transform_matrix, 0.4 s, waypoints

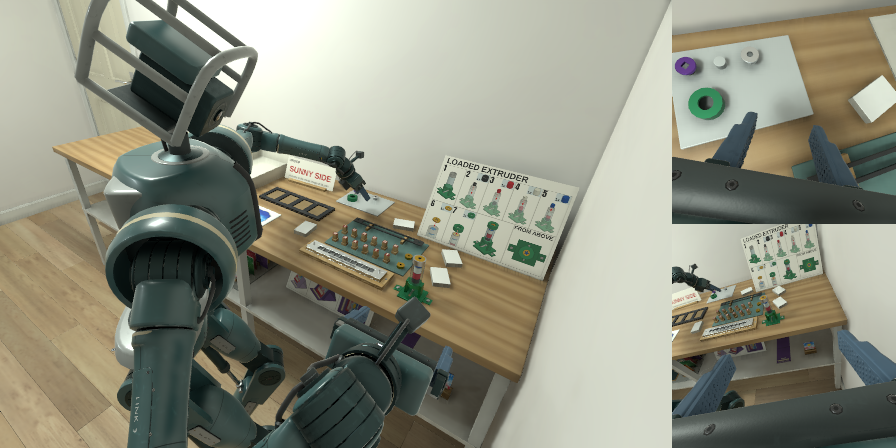R 370 -353 1129, 54 73 -41, 78 -62 -7, 110. L 514 549 887, 55 21 -81, 36 -93 0, 57. Base. Camera 219 -679 1510, 14 84 -52, 99 -13 4
right matrix: 0.302 0.783 0.544 0.370 0.286 -0.618 0.732 -0.353 0.910 -0.065 -0.410 1.129; gripper: 0.110
left matrix: 0.755 0.358 0.550 0.514 0.287 -0.934 0.214 0.549 0.590 -0.004 -0.807 0.887; gripper: 0.057
base: 0.000 0.000 0.000

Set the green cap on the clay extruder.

right matrix: 0.302 0.783 0.543 0.370 0.286 -0.618 0.732 -0.353 0.909 -0.065 -0.411 1.129
left matrix: 0.671 0.557 0.490 0.500 0.447 -0.830 0.333 0.659 0.592 -0.005 -0.806 0.862
